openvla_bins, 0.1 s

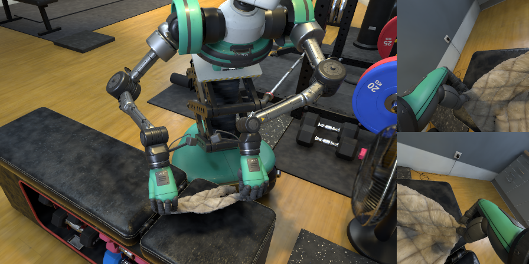R -75 225 873, 5 79 61, 21 59 -78, 0, tips 16 31 124, 21 45 124, 4 42 123, -12 47 121, -28 49 109. L 138 198 912, -8 80 60, -21 -60 77, 0, tips 16 -32 124, 21 -47 124, 4 -45 124, -13 -47 122, -28 -49 109. Camera 1268, 1 -80 -59

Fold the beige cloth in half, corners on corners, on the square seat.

130 117 117 128 128 128 0 128 128 128 128 128 128 128 128 128 128 128 128 128 128 128 130 117 117 128 129 128 0 128 128 128 128 128 128 128 128 128 128 128 128 128 128 128
